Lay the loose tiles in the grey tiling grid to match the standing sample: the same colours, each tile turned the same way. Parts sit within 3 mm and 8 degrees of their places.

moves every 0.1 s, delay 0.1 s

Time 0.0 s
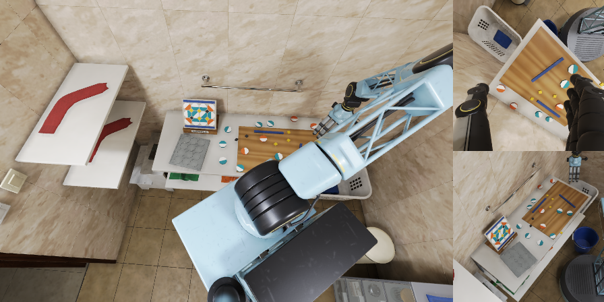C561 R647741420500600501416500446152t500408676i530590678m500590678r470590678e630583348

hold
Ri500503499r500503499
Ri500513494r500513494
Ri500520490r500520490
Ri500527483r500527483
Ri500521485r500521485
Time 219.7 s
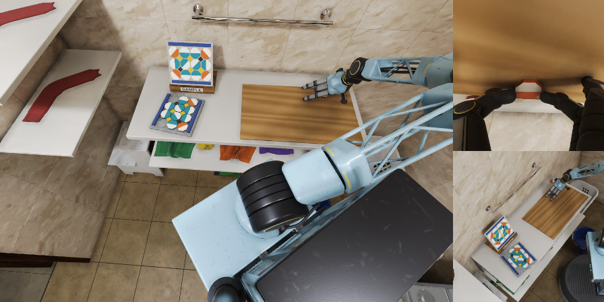C561 R631707455488589544401492487041t500466658i530607670m500531660r470605671e636577331

R500495500t500498500i500499501m500502500
R500491501t500500499m500500499
R505486504498502498500t500497500i500501499m500503500
R511484509494505498500t500497501i500507495m500504501r500505497
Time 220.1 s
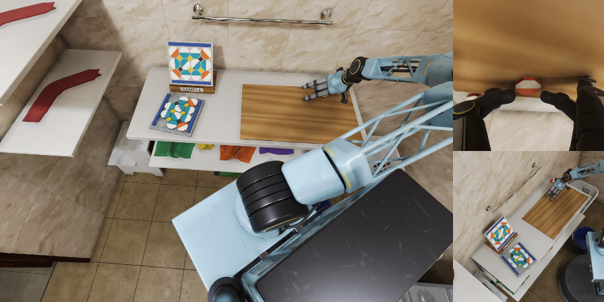C561 R631705455488589544401494487044t500465658i530604673m500532660r470605671e635575331

R523488518489509498500i500514490r500512493
R533495525484512498500t500499501i500516489r500515490
R534502526483512499500t500500501r500512491
R530505524484511499500
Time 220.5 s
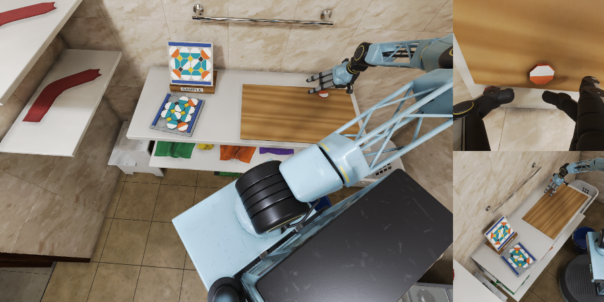C561 R640701461494595532400494499050t500462658i530611668m500535661r470617664e629574342

R528507521486511499500i500505496r500505496
R526507521487511500500i500505496r500505496
R524507519488509500500i500505496r500503497
R521506517489508500500i500505495
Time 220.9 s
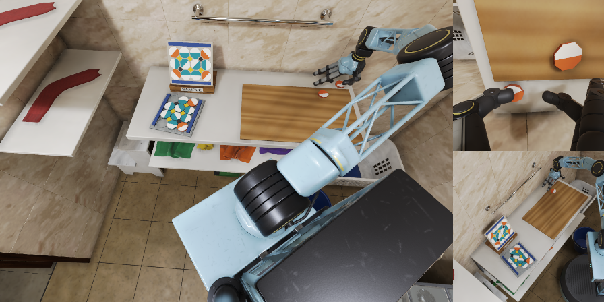C561 R652703469497599513401495515050t500462659i530619662m500535661r470623658e623586360

R516505512491506500500i500504496r500502498
R509505507494504500500i500505496
R505503503r500504496
R502501501499501499500i500504496
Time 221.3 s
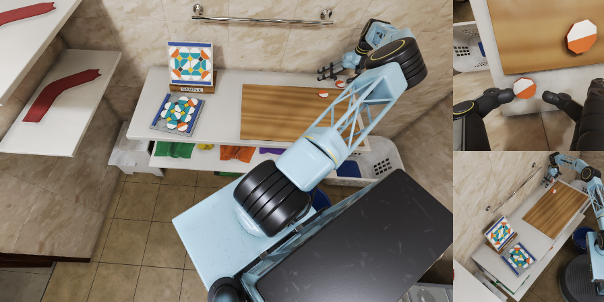C561 R658705474496600501403496524050t500462659i530621660m500535661r470622659e617601372

Ri500501499
Rr500504496
hold
hold
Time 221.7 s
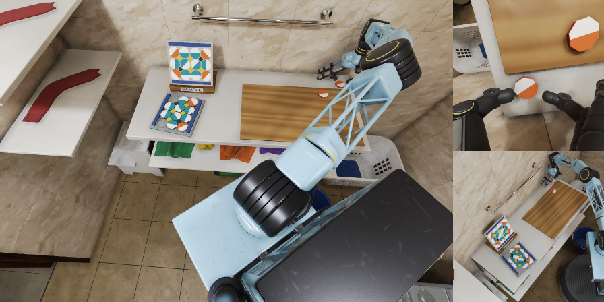C561 R659706474497600500403497525050t500462659i530625657m500535661r470622660e616602374

R501502500
R502505500501500500500
R502508499501499500500
R502508499
R502509500
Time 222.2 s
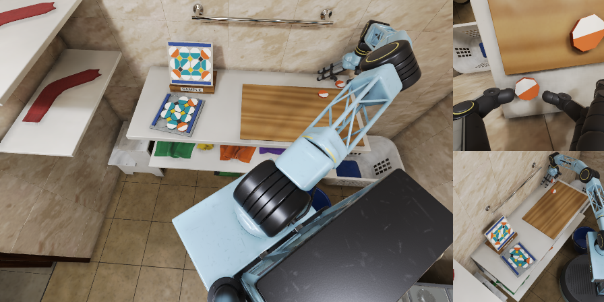C561 R660707474497600501403497525050t500462659i530625657m500535661r470622660e616603374

R501508500t500502499m500498499r500503497
R500505500t500505499m500495499
R500502500
Rm500495500
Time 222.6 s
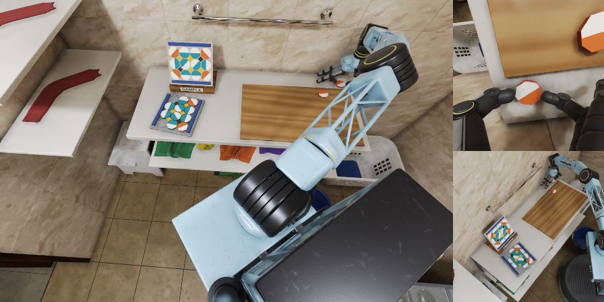C561 R660711474497600501403496524046t500464659i530625657m500534660r470621660e616605374

Rt500497501m500499500
Rt500499500i500497503m500496499r500502498
Ri500493506m500496498r500498501
Rt500501499i500493506r500496503
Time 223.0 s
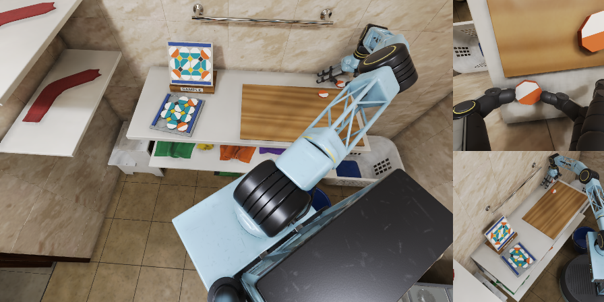C561 R660711474497600501403496524043t500464659i530624658m500531660r470620661e616605374

Ri500494505r500497502
Rt500502499i500493505r500499500
R500499500
R500498500i500495503r500503498
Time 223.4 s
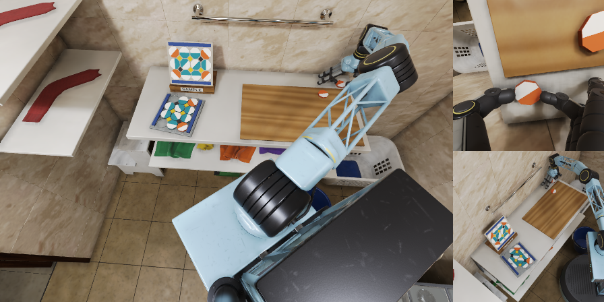C561 R660711474497600501403497524043t500464658i530614665m500531660r470610669e616605374

R500497500i500495503
Ri500494503
Ri500495503m500498500
Rt500503499m500496500
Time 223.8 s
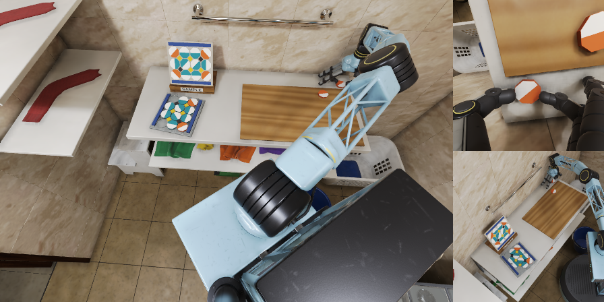C561 R660710474497600501403497524040t500465658i530607669m500529659r470613667e616605374

Rm500496500
Rt500503500
Rt500503500m500497500
hold
Rt500503500m500498500
